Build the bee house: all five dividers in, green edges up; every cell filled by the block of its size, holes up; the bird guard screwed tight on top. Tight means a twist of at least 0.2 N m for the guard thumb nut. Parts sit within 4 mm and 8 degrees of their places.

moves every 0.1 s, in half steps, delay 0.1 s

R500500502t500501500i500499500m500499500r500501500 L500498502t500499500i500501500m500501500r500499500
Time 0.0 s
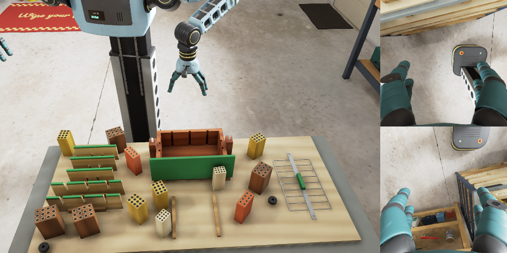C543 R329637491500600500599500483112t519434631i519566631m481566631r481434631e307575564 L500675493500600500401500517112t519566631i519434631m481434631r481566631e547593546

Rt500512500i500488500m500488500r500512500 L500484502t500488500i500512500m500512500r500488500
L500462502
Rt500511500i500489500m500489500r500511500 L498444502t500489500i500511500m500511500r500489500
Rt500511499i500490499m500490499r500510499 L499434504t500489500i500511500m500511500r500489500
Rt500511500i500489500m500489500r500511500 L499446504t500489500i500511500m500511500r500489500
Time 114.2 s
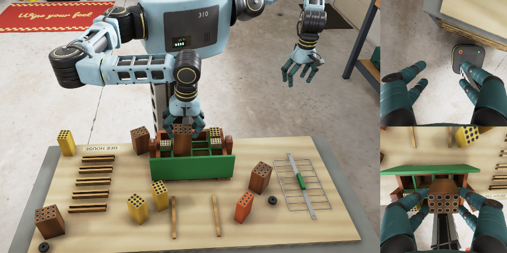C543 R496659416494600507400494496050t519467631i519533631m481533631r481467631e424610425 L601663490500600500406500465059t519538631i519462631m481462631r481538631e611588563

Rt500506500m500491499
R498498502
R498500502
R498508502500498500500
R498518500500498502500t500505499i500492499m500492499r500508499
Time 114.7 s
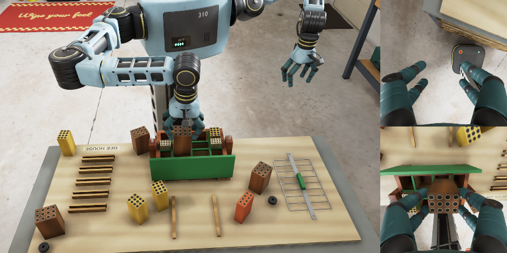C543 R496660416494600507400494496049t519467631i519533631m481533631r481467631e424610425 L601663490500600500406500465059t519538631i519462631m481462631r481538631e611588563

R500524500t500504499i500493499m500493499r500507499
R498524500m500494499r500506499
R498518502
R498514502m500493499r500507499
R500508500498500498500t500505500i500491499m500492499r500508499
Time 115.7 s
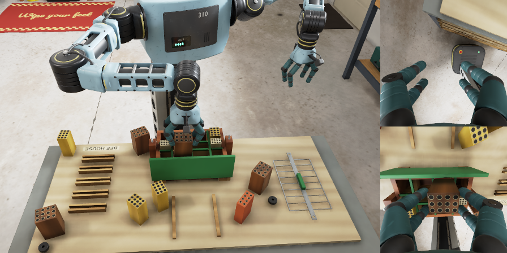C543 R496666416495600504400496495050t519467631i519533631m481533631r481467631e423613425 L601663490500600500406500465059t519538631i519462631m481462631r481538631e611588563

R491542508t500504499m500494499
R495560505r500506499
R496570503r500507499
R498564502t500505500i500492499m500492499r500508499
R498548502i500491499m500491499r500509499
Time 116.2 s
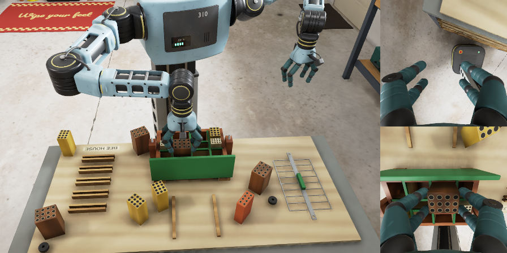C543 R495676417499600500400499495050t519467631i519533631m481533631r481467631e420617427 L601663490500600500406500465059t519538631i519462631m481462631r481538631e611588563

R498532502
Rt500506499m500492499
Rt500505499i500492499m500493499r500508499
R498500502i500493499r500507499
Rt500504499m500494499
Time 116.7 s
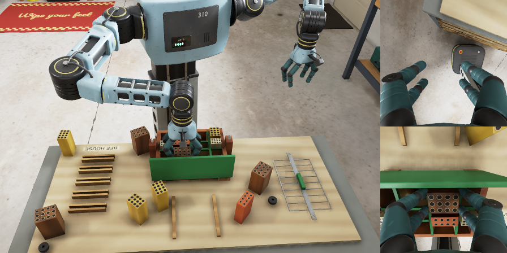C543 R495683417499600500400499495050t519467631i519533631m481533631r481467631e420620427 L601663490500600500406500465059t519538631i519462631m481462631r481538631e611588563

Rr500506499
Rr500507499
Rt500505500i500492499m500492499r500508499
Ri500491499m500491499r500509499
R496498501t500506500
Rt500506499
Rt500505499i500492499m500492499r500508499
Ri500493499m500493499r500507499
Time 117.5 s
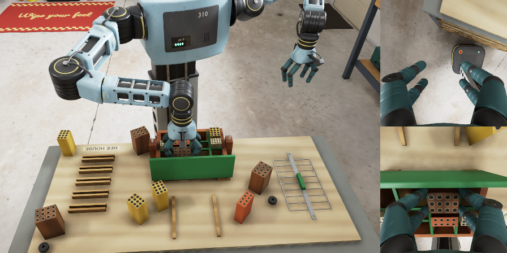C543 R495683417499600500400499495050t519467631i519533631m481533631r481467631e420620427 L601663490500600500406500465059t519538631i519462631m481462631r481538631e611588563

Rt500504499m500494499r500506499
hold
Rt500502500i500497500m500497500r500503500
R498496502t500500501i500500501m500499500r500501500
R498480502t500498500i500502500m500502500r500498500
R498456502t500496500i500504500m500504500r500496500
R494424493500496500500t500492500i500508500m500508500r500492500
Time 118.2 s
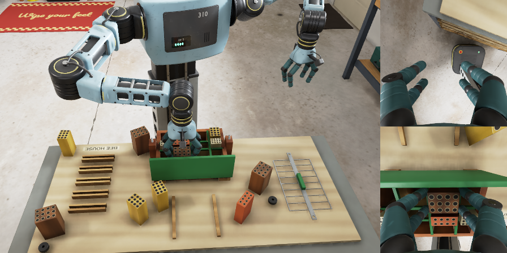C543 R495682417499600500400499495052t519466631i519534632m481534631r481466631e420620427 L601663490500600500406500465059t519538631i519462631m481462631r481538631e611588563

R485398477500486500500i500507499
R471402447500476500500t500496500m500505500e484456503
R453428410500466500500m500502500r500498500
R439464382500462500500
R432492367500458500500
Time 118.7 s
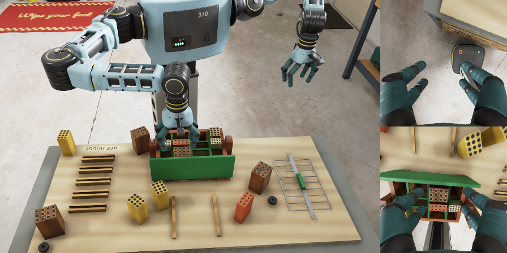C543 R491665409499600500401499483067t519458631i519542631m481541631r481458631e417612428 L601663490500600500406500465059t519538631i519462631m481462631r481538631e611588563

R436528378500460500500
R450566406498464500500i500499500
R468590441498474500500
R482590471498484500500
R492568491
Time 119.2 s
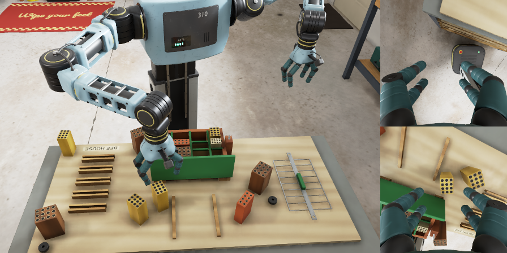C543 R480672385500600501410500457067t519458631i519542631m481541631r481458631e416615428 L601663489500600500406500465059t519538631i519462631m481462631r481538631e611588563

R496540501
hold
R498504502498500498500
hold
hold
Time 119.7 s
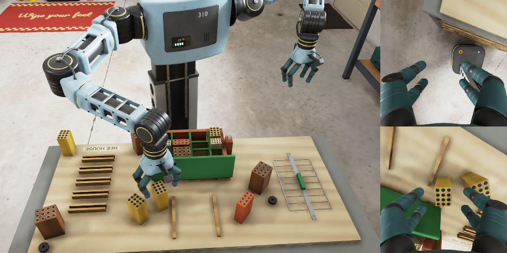C543 R479681384500600501411500454067t519458631i519542631m481541631r481458631e417618428 L601663490500600500406500465059t519538631i519462631m481462631r481538631e611588563

hold
R498514502t500512500i500488500m500488500r500512500
R500528502
R500530502t500512500i500488500m500488500r500511500
R500522500t500511500i500488500m500488500r500512500
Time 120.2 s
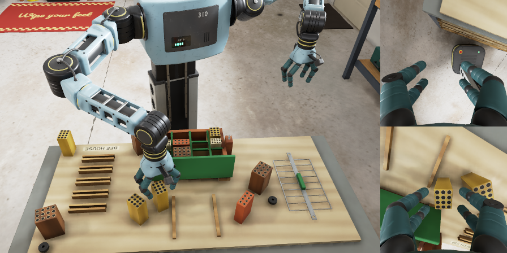C543 R479683384500600500411500454051t519467631i519534631m481534631r481466632e417619428 L601663490500600500406500465059t519538631i519462631m481462631r481538631e611588563

Rt500508498i500489498m500488497r500512497
R498504502t500504500i500496500m500496500r500505500
Rt500507499i500491498m500490498r500510498
Rt500513496i500482494m500482494r500518494
R498498502t500517493i500475490m500475490r500525490
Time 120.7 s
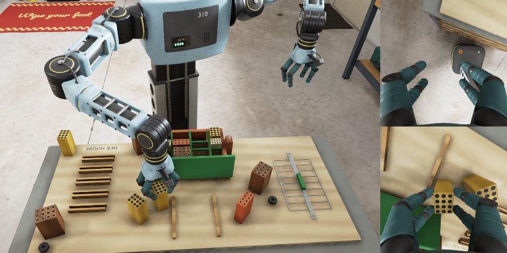C543 R479686384500600500411500454030t519477631i519524631m481523631r481477631e417620428 L601663490500600500406500465059t519538631i519462631m481462631r481538631e611588563

R498492500t500513495i500480492m500479492r500520492
R498474502t500510497i500483494m500483494r500516494
R498452502i500484495r500515495
R498418502500502500500
R498388502500506502500
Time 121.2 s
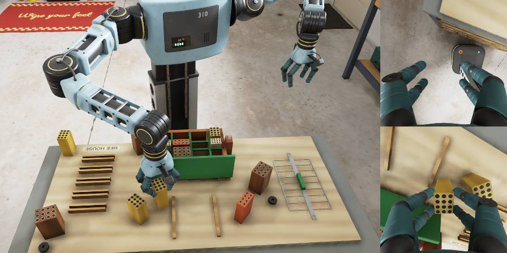C543 R479681384500600500411500454028t519478630i519523630m481523631r481478630e417619428 L601663489500600500406500465059t519538631i519462631m481462631r481538631e611588563

R500362510501516504500e505446495 Le502500498
R502350522501524506500
R507352545502530508500t500510497m500484495
R511370575504534509500
R516414611506536511500
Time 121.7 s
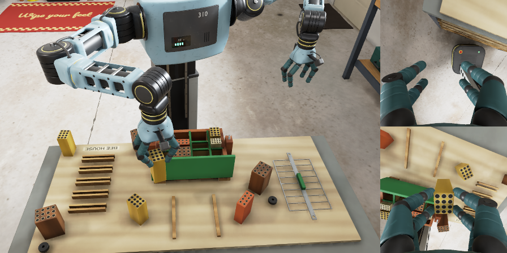C543 R479655387498600500406498465028t519478630i519523630m481523631r481478630e416608428 L601663490500600500406500465059t519538631i519462631m481462631r481538631e611588563

R519466635506538511500r500515495
R516526627506534509500
R513570604506530507500
R507586564505520505500
R502580532505512503500e496520501
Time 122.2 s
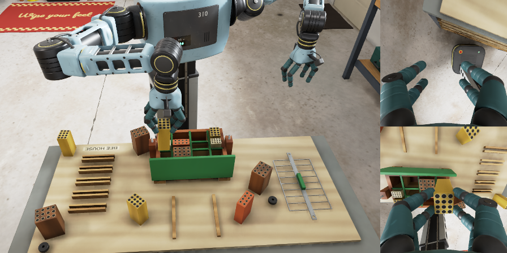C543 R483651413491600504401492491028t519478630i519523630m481523631r481478630e415606429 L601663490500600500406500465059t519538631i519462631m481462631r481538631e611588563

R498552513e496510501
Re498506500
hold
hold
hold
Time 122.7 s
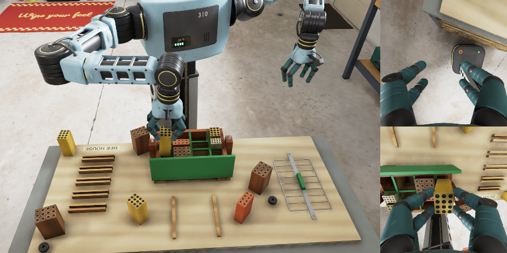C543 R483660415490599506401491495028t519478630i519523630m481523631r481478630e414609429 L601663490500600500406500465059t519538631i519462631m481462631r481538631e611588563

R500508500
R500518500500498502500
R500524500
R500524500
R498520500
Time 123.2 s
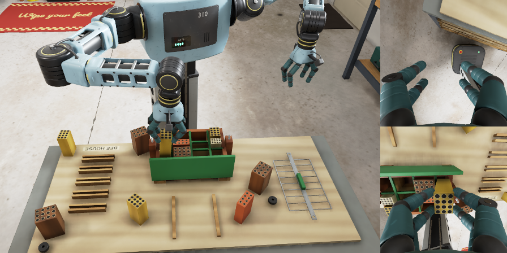C543 R484662415490599506401490494028t519478630i519523630m481523631r481478630e415610429 L601663490500600500406500465059t519538631i519462631m481462631r481538631e611588563

R498514502
R500508500497500496500
R500504500497500495500
R496506501494500491500
R491508506492500489500
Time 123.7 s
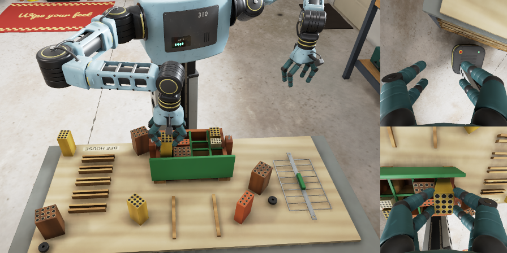C543 R484666415491599505401492494028t519478630i519523630m481523631r481478630e414612429 L601663490500600500406500465059t519538631i519462631m481462631r481538631e611588563

R487514509491500487500
R486522511492500489500
R489538506494500493500
R495544505
R498546502500500498500
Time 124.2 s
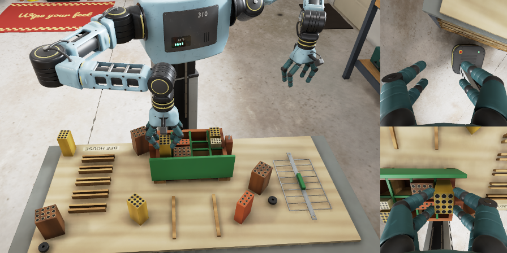C543 R482670416498600500400498494028t519478630i519523630m481523631r481478630e409613432 L601663489500600500406500465059t519538631i519462631m481462631r481538631e611588563

R498540502
R498532502
R498524502
R498514502
hold
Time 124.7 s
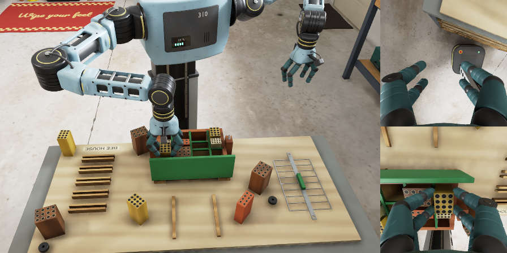C543 R482678416499600500400499494028t519478630i519523630m481523631r481478630e408616432 L601663490500600500406500465059t519538631i519462631m481462631r481538631e611588563

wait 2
Rt500507498i500488496m500488496r500511497
R498490500t500502499i500496499m500496499r500504499
R496468499500502500500t500499500i500501500m500501500r500499500
R486446493500506500500t500497500i500503500m500503500r500497500
R453442471500520500500t500495500i500505500m500505500r500495500
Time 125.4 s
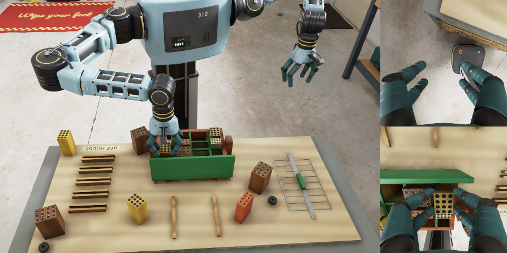C543 R482677416499600500400499494031t519477630i519524630m481524631r481477631e408616432 L601663490500600500406500465059t519538631i519462631m481462631r481538631e611588563

R415454446500532500500t500482500i500518500m500518500r500482500
R385470425500546500500t500477500i500521500m500521500r500478500
R368484415500556500500t500482500i500517500r500482500
R366492411500564500500t500492500i500509500r500491500e448490545
R366498411500568500500
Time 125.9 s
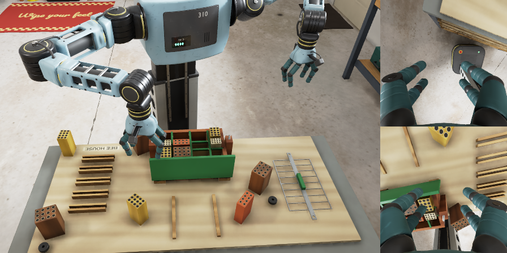C543 R465668404499600500402499519072t519454631i519543631m481543631r481456631e398613440 L601663490500600500406500465059t519538631i519462631m481462631r481538631e611588563

R368500413500570500500
R368500413498572500500
R366500411498572502500
R366500411498570502500
R366506411498566502500
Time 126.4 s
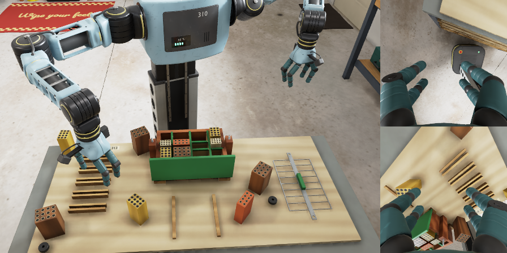C543 R436668385501600501424500566077t519453631i519546631m481546631r481454631e391612447 L601663490500600500406500465059t519538631i519462631m481462631r481538631e611588563

R368512413498562502500
R377528419496556503500
R394544430496548503500
R429560453496532503500
R463564477
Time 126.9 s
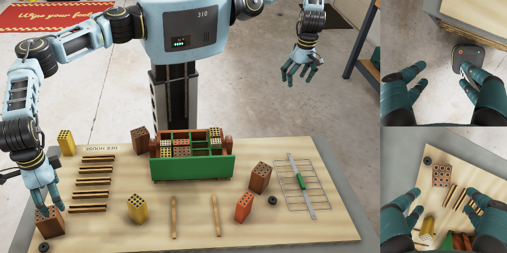C543 R409672367501600501461499592077t519453631i519546631m481546631r481454631e396614442 L600663489500600500406500465059t519538631i519462631m481462631r481538631e611588563

R489548494496506503500e509510492
Re502498498
hold
hold
hold
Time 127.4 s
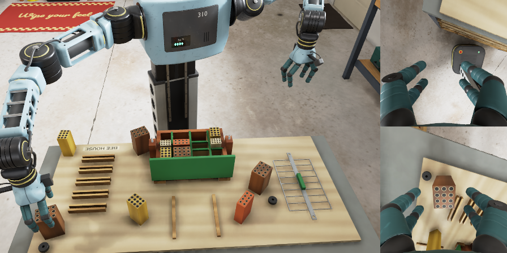C543 R404681364500600500467500595077t519453631i519546631m481546631r481454631e399616439 L600663490500600500406500465059t519538631i519462631m481462631r481538631e611588563

hold
hold
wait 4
R501514504t500513500i500488500m500487500r500512500
R501526506
R501530506t500512500i500488500m500488500r500512500
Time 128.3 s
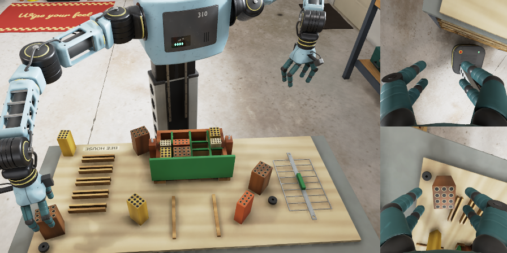C543 R404682364500600500467500595066t519459631i519542631m481541631r481458631e399616439 L601663490500600500406500465059t519538631i519462631m481462631r481538631e611588563

R499522504t500510500i500488500m500489500r500512500
Rt500508500i500489499m500489499r500511499
Rt500504500i500496500m500496500r500504500
Rt500507499i500490498m500490498r500510498
Rt500512497i500482495m500482495r500519495
R500498502t500514496i500479494m500479494r500521494
R500492502t500511497i500482495m500483495r500518495
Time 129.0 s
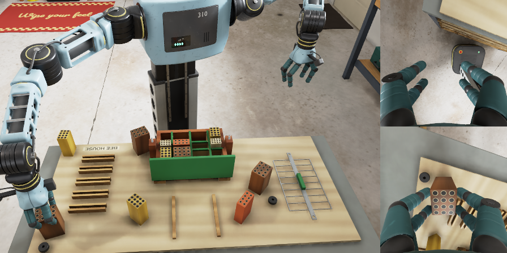C543 R404686364500600500467500595039t519473631i519528631m481528631r481472631e399617439 L601663489500600500406500465059t519538631i519462631m481462631r481538631e611588563

R500476502500498500500t500509498i500485496m500485496r500515496
R503454504500494500500t500507498i500487497m500487497r500513497
R507424507500480500500t500507499i500488498m500488498r500511498
R515398513500464498500t500506499i500489498m500489498
R534382526500446498500
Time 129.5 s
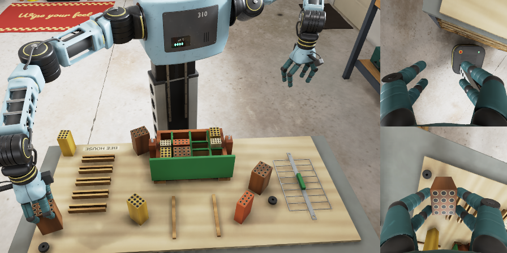C543 R405677364500600500461500592039t519473630i519528631m481528631r481472631e398615440 L600663489500600500406500465059t519538631i519462631m481462631r481538631e611588563

R553378540500434498500m500490498
R581394559500424498500i500490498r500510498
R601418573502416498500t500506499
R617450584504410497500m500491498
R624472589504406497500r500509498
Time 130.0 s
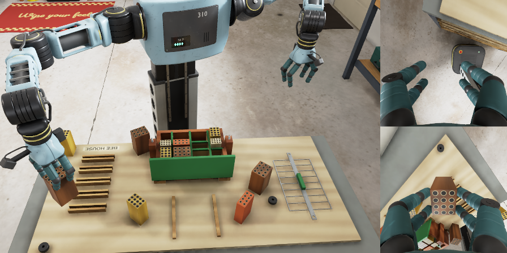C543 R420655375501600499420501560039t519472631i519528631m481528631r481472631e392610446 L600663490500600500406500465059t519538631i519462631m481462631r481538631e611588563

R627488591503402495500i500491498
R627494593503400495500
R627498593505398495500
R627498594505398497500e527494472
R629500594505396497500e534492465
